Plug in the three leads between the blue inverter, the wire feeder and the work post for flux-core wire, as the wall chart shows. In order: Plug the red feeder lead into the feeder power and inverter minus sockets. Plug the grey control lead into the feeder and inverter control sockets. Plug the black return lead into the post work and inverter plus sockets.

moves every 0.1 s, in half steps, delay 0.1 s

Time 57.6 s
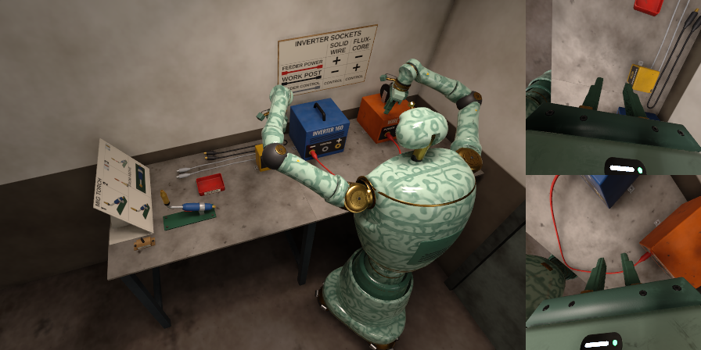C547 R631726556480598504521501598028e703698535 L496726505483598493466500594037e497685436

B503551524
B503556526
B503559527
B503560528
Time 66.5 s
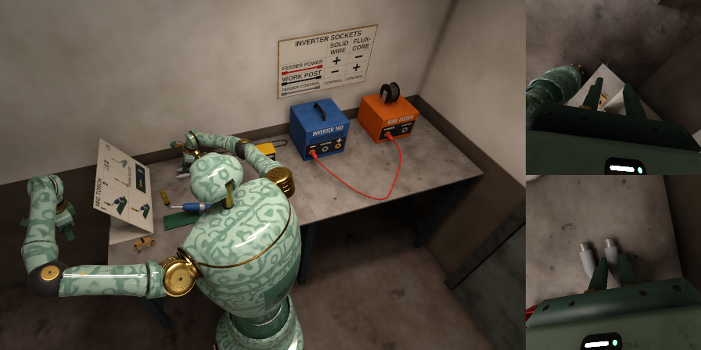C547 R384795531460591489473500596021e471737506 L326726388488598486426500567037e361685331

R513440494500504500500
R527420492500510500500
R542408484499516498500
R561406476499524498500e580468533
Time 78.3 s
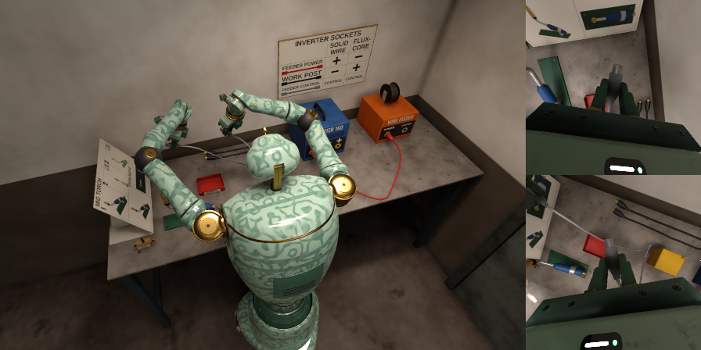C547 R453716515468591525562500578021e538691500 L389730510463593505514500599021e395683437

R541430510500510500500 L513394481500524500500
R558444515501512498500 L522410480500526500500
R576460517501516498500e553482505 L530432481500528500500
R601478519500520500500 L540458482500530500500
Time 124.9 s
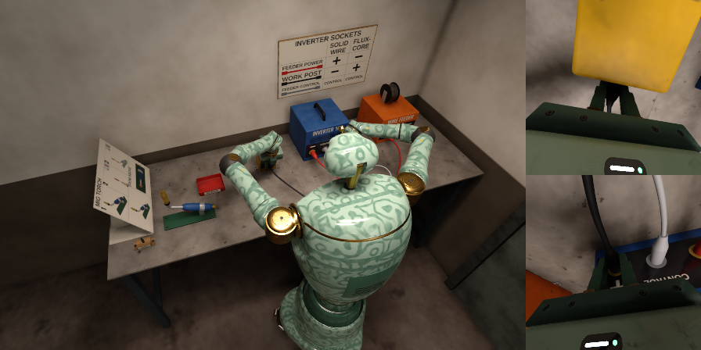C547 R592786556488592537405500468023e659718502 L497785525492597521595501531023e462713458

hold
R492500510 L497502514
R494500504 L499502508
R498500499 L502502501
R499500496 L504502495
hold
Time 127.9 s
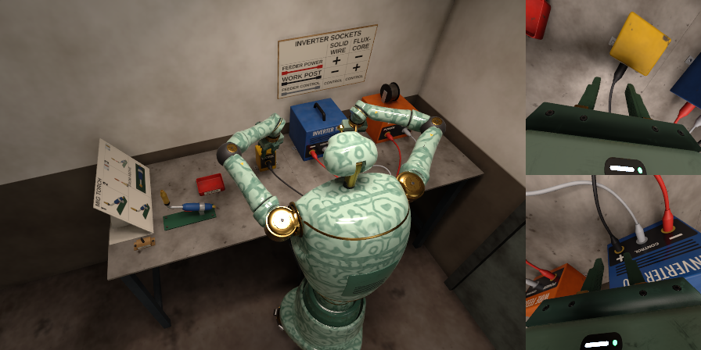C547 R595749539499597524400499499037e661698498 L495754519483598511575506566045e464691454

R505382442470546502500 L482404479485432501500
R503396448473540504500 L480408478485432499500
R500422462482530504500 L472422476486432497500
R499452477488520504500 L461442470487432496500
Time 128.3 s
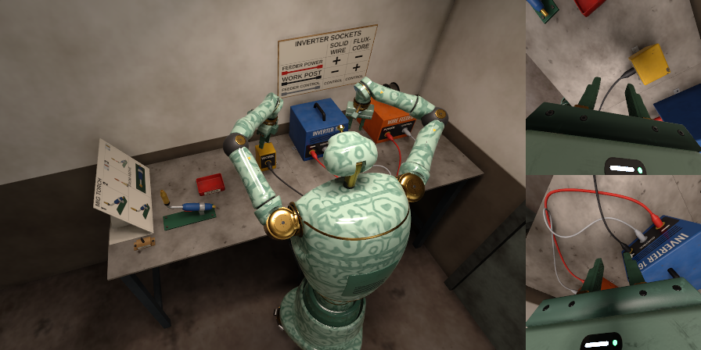C547 R596725528501600504405499530037e658687495 L490734514482598491533514593045e471682453

R499478489 L449464464487432496500
L439480461489432494500
L434488459490434492500
L432490458491434491500
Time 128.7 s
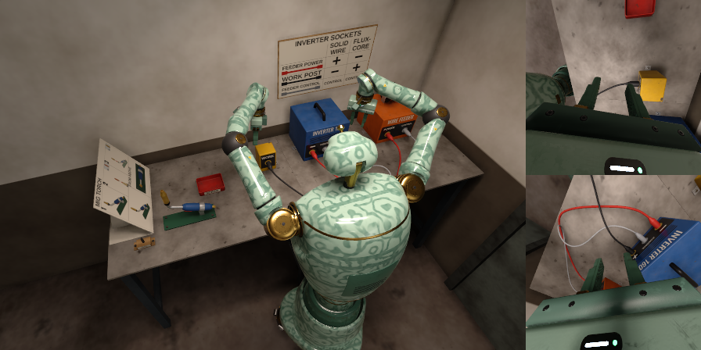C547 R596721526499600500407499536037e658686494 L479727507496597477484522596045e465680448

R501498498 L434492459491434491500
L436492459493434489500
L435492461495434490500
L434492463497434489500
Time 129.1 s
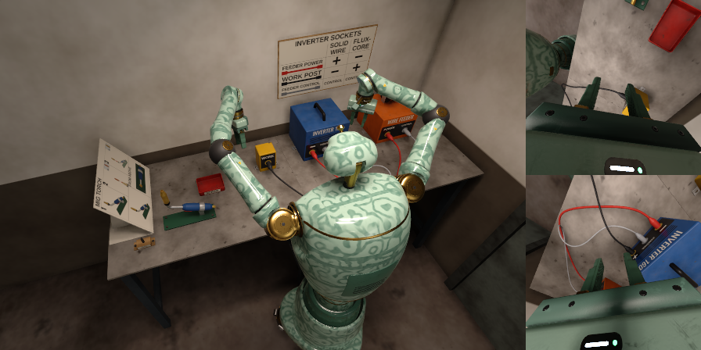C547 R596721526499600500407499536037e658686494 L464726498517595475442530576045e454683439

L434492463497434489500
L432490464500434487500
L433490467502436488500
L433492467503436491500
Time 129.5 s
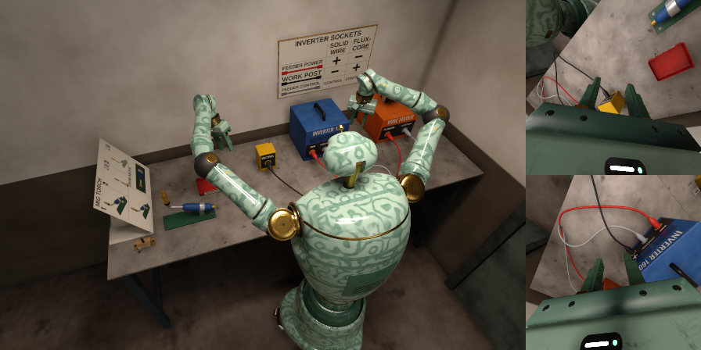C547 R596721526499600500407499536037e658686494 L450724491536593488416538539045e443688426

L430492468503436491500
L429492468506434489500
L428492470508434490500
L428492470509436492500
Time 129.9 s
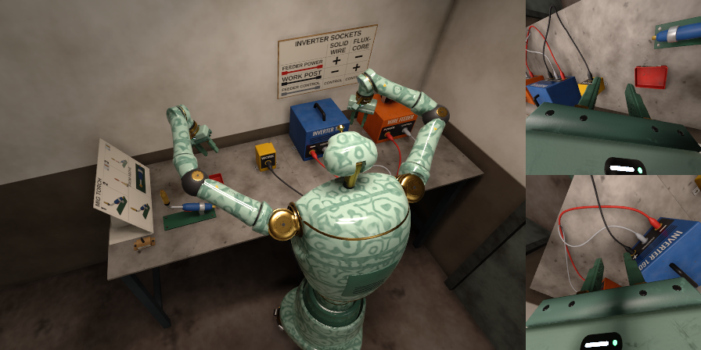C547 R596721526499600500407499536037e658686494 L434722484544589511410544497045e435695412

L431492473510440495500
L441492476508448496500
L458494482505464497500
L474496489504478499500
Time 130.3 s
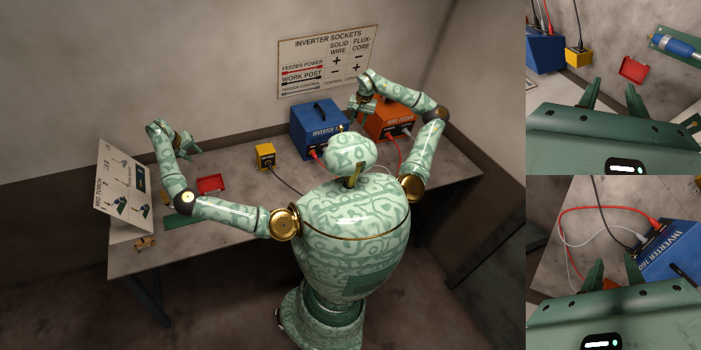C547 R596721526499600500407499536037e658686494 L420721478538586534421550464045e432700400

L489498496502490501500
hold
hold
hold
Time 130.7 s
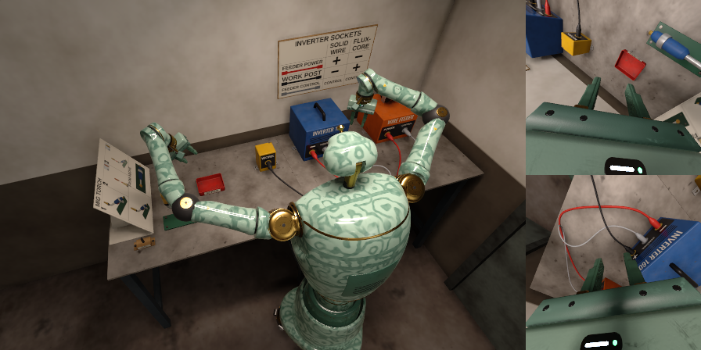C547 R596721526499600500407499536037e658686494 L418721478536585538424550459045e432701399

hold
R500500500
hold
R502500501
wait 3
R501496498 L501496498
R501486498e497484495 L501486496e500498500
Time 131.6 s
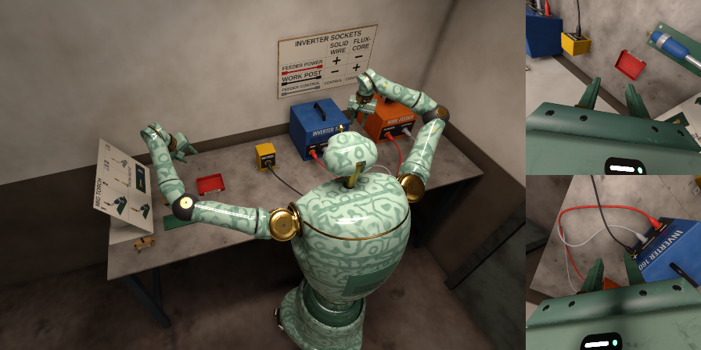C547 R596721527499600500407499536037e658686494 L418721478536585538424550459045e432701399

R501472496e497468491 L501472496e501486503
R501458496e496456488 L501460496e503472503
R501450496e494448487 L501450496502500501500e505462504
R501448498e494446485 L501448498e507456504
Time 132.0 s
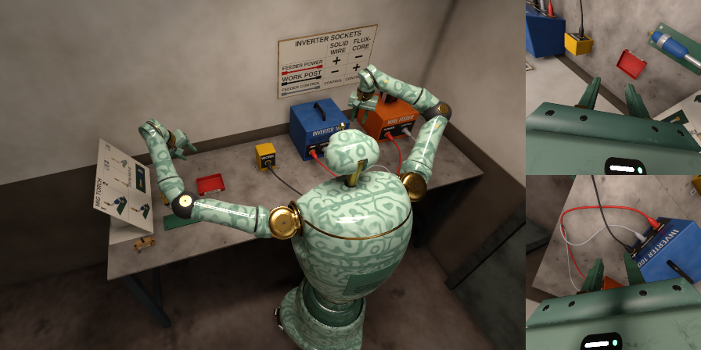C547 R596714526499600500407499536037e657677492 L418713477536585538424550459045e432695400

R501452498e494450487 L500452500e506456506
R500462500e497458491 L500462500e505462504
R500460500e497456491 L503460499e505460504
R500458500e495454490 L503458499e507458504
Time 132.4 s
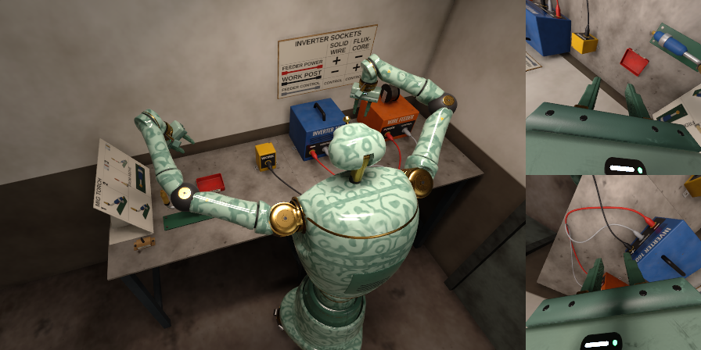C547 R596704526499600500407499536037e656666489 L418704477536585539423550460045e434686401

R501462498e496458492 L501462498e505460504
R501460498e496458492 L500462500e505458504
R500460500e496458492 L500462500500500500500e507458504
R500466500e496460492 L500464500e505462504
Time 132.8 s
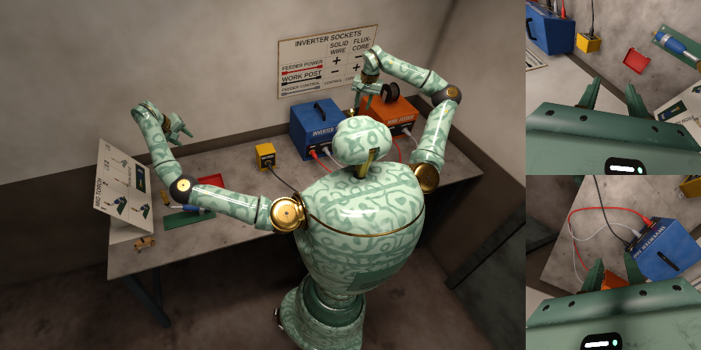C547 R596695526499600500407499536037e655657487 L418695477536585539424550460045e435677401

R500464500e496460494 L500464500e505462504
R499462502e496458494 L500462500e506460506
R500468500e496460494 L500468500e505464504
R502480501e499468497 L500480500498500499500e503472503
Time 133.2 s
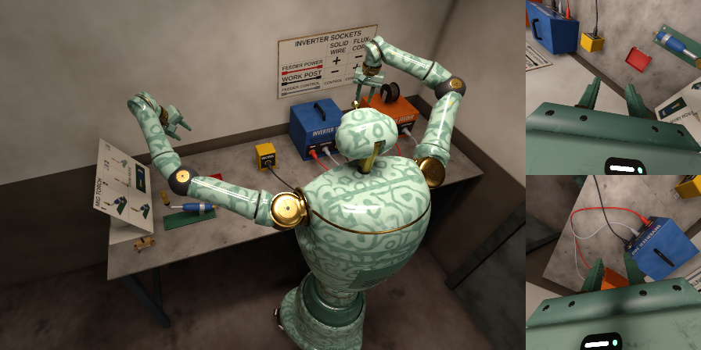C547 R596688526499600500407499536037e654648486 L418687477536585538424550460045e436669402

L499492502
R500498500
hold
hold
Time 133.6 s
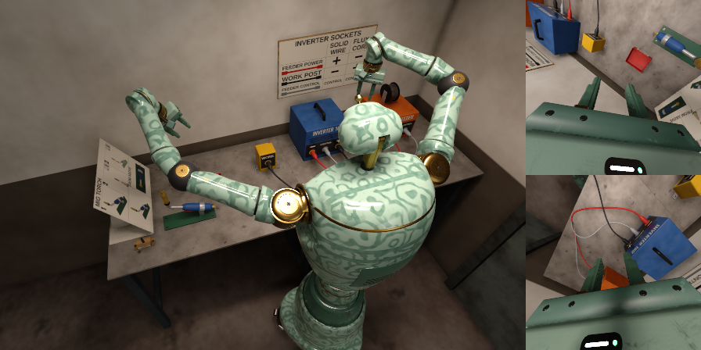C547 R596687527500600500407500536037e654646486 L418686478536585538424550459045e437667403

R501496498
hold
B501505499
B500513497
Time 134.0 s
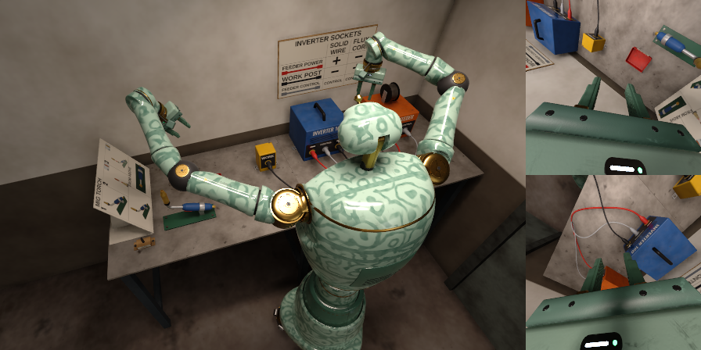C547 R596686526499600500407499536037e653646486 L418685478536585538424550459045e436667403

B500521496
B500528495
B499535493
B499540491
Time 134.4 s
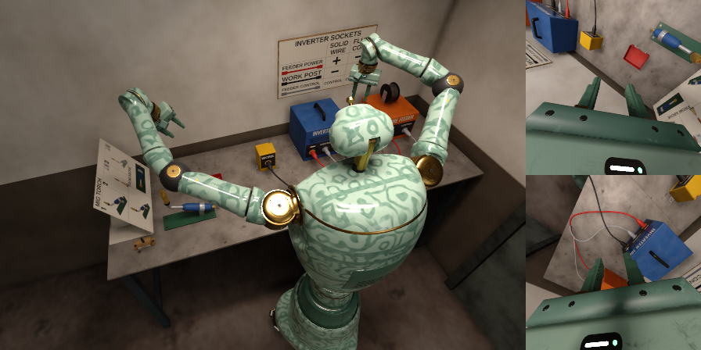C547 R588686523499600500407499537037e644646481 L409685477536585537423550460045e425667401

L501500498 B500545490
B500549490
B499551490
B499551490
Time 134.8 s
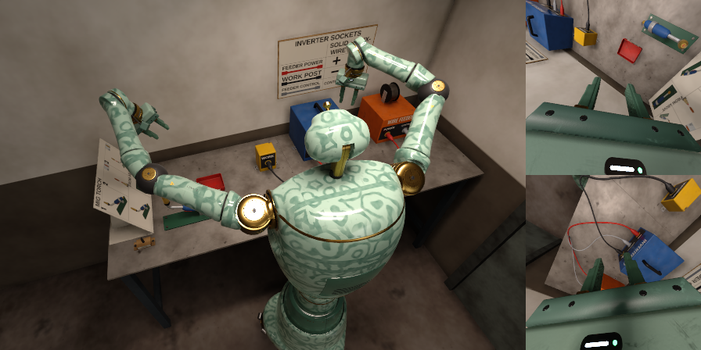C547 R573686516499600500408499540037e627646472 L393686475538585536422550463045e406667399

B500550490
B500547490
B499542491
B499537492
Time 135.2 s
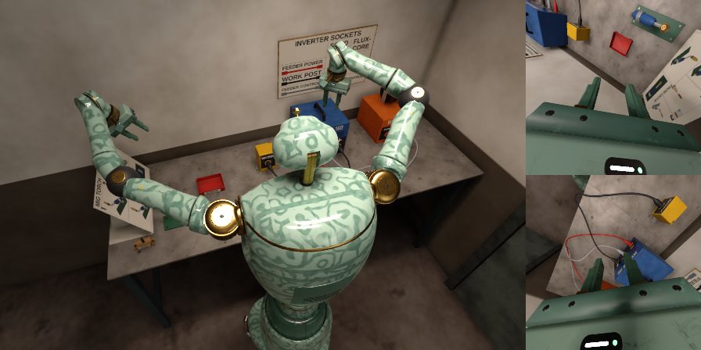C547 R557686509500600500410499543037e610646463 L375686474539585535421550465045e387667397

B500531494
B500524495
B500516497
B500508499
